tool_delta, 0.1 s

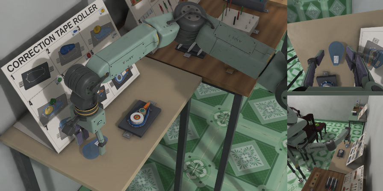R -154 934 733, 0 100 0, -79 0 61, 64. Camera 1755, 0 71 70, 100 1 0

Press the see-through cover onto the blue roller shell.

R498503514500500501500
